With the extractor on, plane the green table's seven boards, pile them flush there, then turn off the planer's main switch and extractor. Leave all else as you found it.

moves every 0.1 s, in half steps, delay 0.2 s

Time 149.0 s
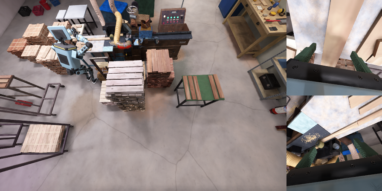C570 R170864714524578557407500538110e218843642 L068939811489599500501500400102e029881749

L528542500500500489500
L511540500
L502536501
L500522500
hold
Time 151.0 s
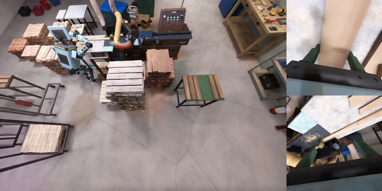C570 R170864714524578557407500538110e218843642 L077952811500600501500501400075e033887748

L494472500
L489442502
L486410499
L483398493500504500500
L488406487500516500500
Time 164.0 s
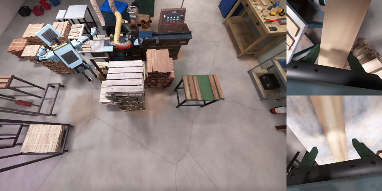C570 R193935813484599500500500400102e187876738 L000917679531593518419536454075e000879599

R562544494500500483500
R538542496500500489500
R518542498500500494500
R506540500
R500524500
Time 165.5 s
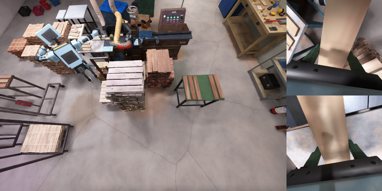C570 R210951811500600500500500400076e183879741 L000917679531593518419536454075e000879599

R452496501500500500490
R438490499
R436482499
R436462499
R436438499
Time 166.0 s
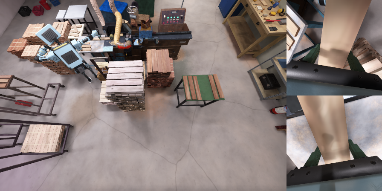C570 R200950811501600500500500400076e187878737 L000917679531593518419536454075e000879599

R434422498
R430420498499502502500
R423428494500506500500
R413438487500510500500
R404456482499516502500
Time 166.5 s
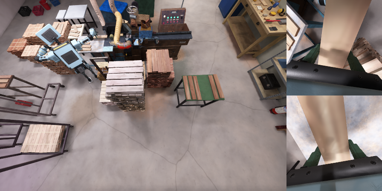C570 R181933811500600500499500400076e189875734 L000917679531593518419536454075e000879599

R401470478499522502500
R398480475500524500500
R396486474500524500500
R395488472499526502500
R395490472499526502500
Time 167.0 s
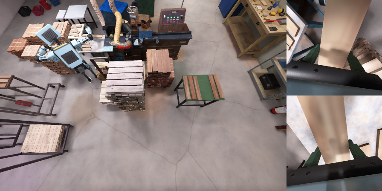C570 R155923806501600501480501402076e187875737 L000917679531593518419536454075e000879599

R397488473499526502500e471492530 Le498500499
R396488474500526500500e469488535
R396486474500526500500e462486537 Le499498502
R395490472500524500500e457486539
R398486469499524502500
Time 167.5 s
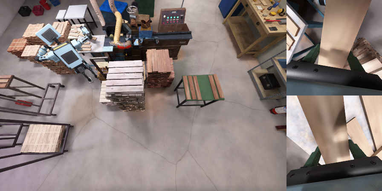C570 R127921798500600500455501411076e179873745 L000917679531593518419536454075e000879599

R401488463497524503500
R405490452496522505500
R409490441493520506500
R418490429491518507500
R426492421490514509500e475490514 Le500502500
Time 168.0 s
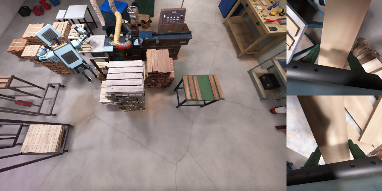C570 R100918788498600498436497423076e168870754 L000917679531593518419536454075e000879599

R434494412489510513500e486490508
R443496405486506514500
R451496401485504516500
R455498396485504516500
R457496397485504516500
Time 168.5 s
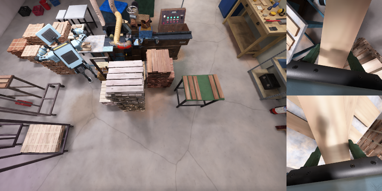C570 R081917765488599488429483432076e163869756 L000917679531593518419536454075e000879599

R459496402485502516500e491500507
R465496420487502512500e489498506
R476498441490502509500e491498505
R487498467493500506500e499500502
Re500498500
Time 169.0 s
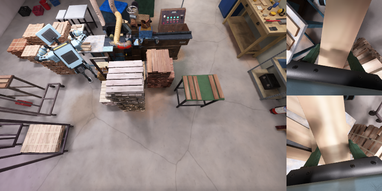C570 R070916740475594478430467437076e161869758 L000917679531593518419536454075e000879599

hold
hold
hold
hold
hold
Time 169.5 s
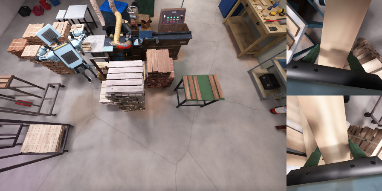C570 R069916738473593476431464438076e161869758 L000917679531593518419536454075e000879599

hold
hold
hold
B498502500
B496504500
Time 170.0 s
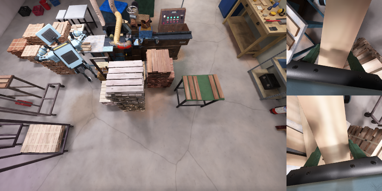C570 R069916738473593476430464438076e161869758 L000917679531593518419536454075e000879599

B495507499
B493510499
B491512499
B489514499
B487516499
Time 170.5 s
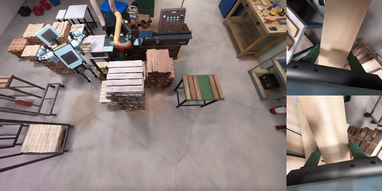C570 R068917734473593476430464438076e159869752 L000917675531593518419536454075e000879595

B486518499
B484521499
B482523499
B481525498
B479527498
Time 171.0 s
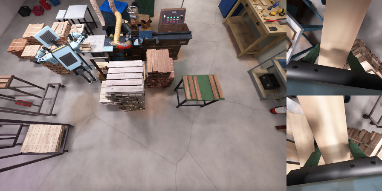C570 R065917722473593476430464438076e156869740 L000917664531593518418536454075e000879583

B478528498
B477530498
B476531498
B474533498
B473535498
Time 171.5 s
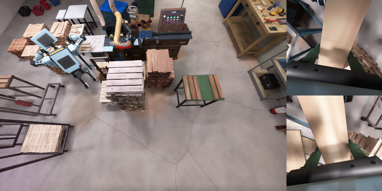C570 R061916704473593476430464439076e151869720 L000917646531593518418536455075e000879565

B472536497
B471537497
B471538498
B470539498
B469539497
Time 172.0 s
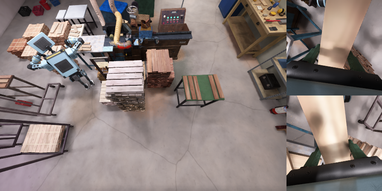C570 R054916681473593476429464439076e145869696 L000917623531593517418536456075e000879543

B469540497
B469540497
B469541498
B469541498
B468541497
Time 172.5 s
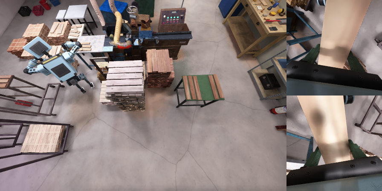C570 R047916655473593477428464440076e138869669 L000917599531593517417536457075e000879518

B468540497
B469540497
B469539498
B470539497
B470538497
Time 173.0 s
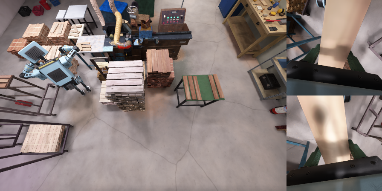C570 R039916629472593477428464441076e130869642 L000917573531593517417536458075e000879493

B471538497
B472537498
B473535498
B474534498
B475532498
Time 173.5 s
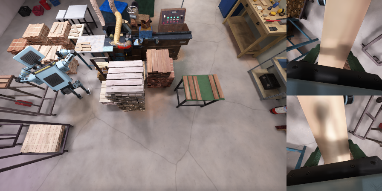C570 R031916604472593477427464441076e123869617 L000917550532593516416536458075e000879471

B476531498
B477529498
B478527498
B480525498
B482524499
